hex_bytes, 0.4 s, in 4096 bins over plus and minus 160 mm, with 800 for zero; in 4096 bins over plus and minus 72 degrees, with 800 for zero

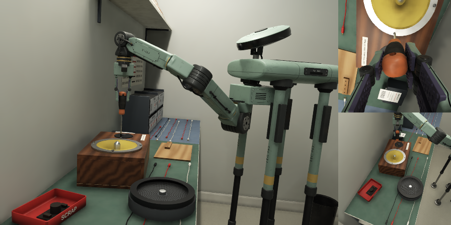R -197 137 1254, 0 100 -1, -98 0 -18, 31. Base. Camera 462, 1 15 99, 100 -7 0

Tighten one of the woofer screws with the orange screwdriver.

7FC8058607FD8039E8FFF800800800
